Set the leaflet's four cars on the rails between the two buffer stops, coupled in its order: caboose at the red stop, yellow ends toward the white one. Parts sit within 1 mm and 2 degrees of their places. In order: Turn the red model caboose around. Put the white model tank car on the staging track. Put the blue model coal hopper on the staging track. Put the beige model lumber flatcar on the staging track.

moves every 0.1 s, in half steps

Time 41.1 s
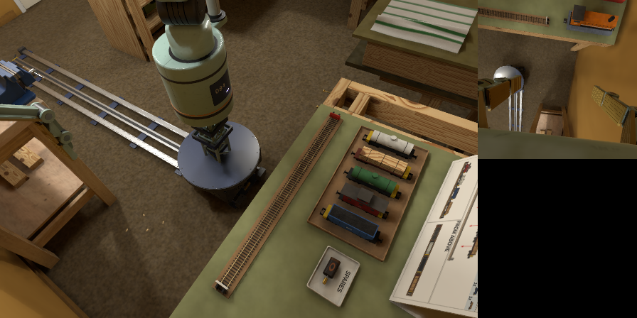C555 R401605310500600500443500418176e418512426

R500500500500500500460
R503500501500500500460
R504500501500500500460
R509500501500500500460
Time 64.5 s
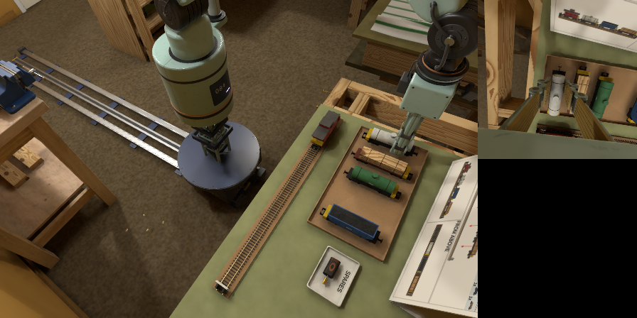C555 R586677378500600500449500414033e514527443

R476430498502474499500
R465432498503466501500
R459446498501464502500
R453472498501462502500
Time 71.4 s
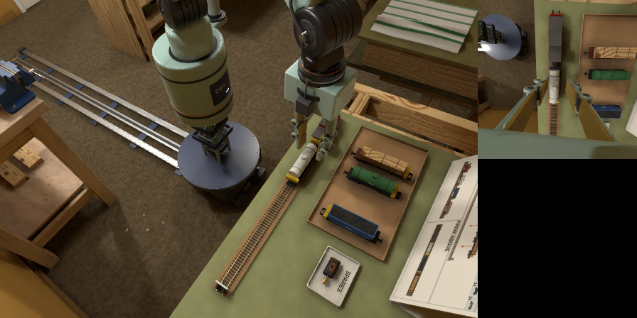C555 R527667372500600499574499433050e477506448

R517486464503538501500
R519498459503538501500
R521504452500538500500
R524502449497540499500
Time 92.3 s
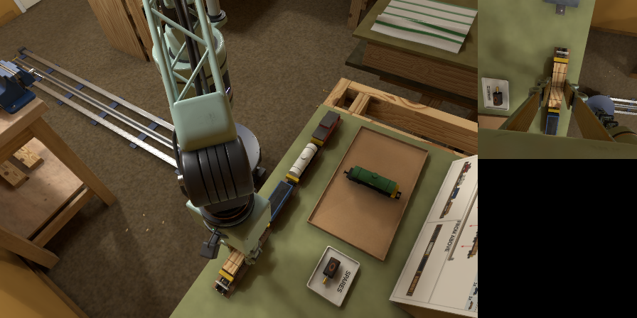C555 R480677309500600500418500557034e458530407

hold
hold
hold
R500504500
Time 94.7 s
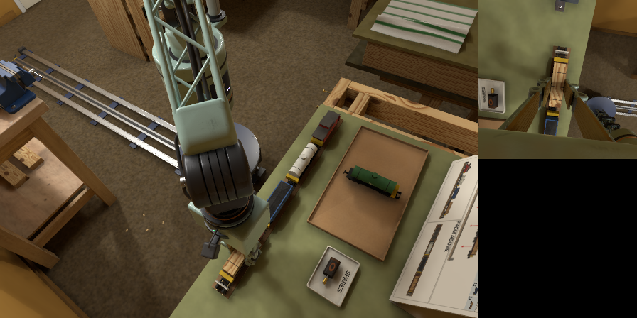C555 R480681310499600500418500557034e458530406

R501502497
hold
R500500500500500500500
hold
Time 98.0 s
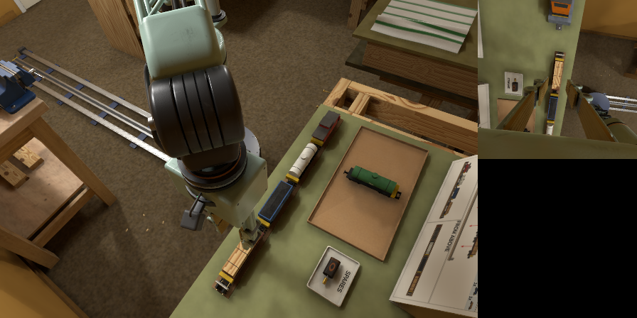C555 R480648310500600500418500557050e455520417

hold
hold
hold
hold
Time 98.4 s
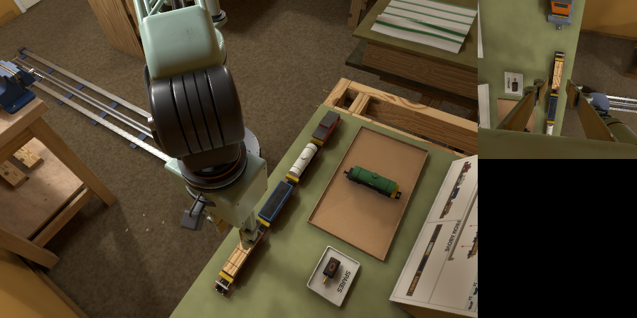C555 R480648310500600500418500557050e455520417

done
